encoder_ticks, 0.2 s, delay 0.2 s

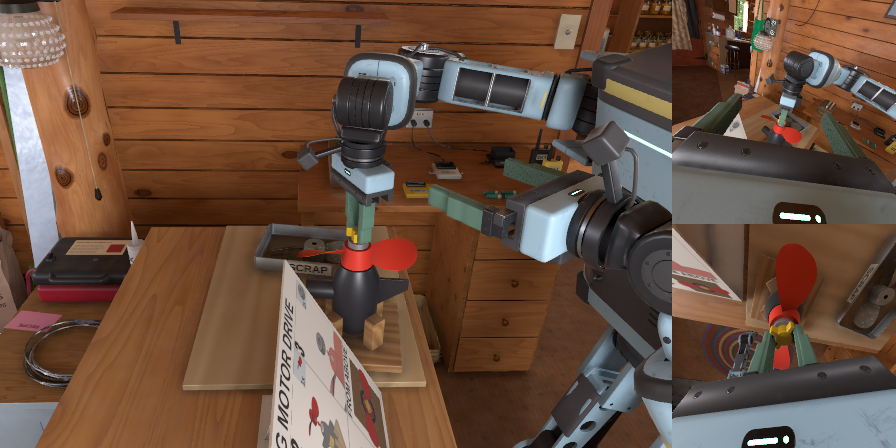R joints 107 37 -88 97 95 -94 -135, 482 -173 239, -1 0 -100, 27 -96 0, 27. L joints 54 30 -18 132 -106 58 2, 418 63 428, 41 -91 -7, -91 -41 2, 110. Torso joints 497. Camera 679 519 658, -20 -85 -49, -98 21 3
3267,2464,1047,3151,3124,974,513,27,2659,2393,1842,3555,846,2710,2072,110,497

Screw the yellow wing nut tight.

3266,2465,1049,3154,3119,971,759,0,2660,2393,1841,3555,845,2710,2073,110,497
